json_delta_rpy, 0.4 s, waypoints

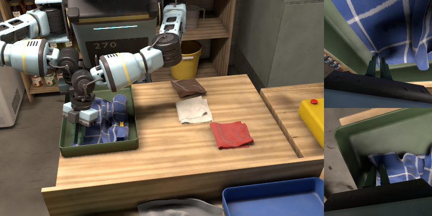R 348 -166 17, -7 3 -100, 0 100 3, 11. L 552 -162 20, 27 -22 -94, 58 81 -2, 12. Base. Camera 1440 21 832, -78 10 -62, 14 99 -1

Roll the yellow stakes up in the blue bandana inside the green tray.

{"right": {"position": {"x": -0.9, "y": -2.1, "z": -2.0}, "rotation": {"roll": 0.1, "pitch": 0.4, "yaw": 0.0}, "grip": 0.07}, "left": {"position": {"x": -0.1, "y": -1.3, "z": -2.0}, "rotation": {"roll": 0.0, "pitch": -0.1, "yaw": -0.3}, "grip": 0.07}, "base": {"forward": 0.0, "left": -0.2, "turn_left": 0.0}}
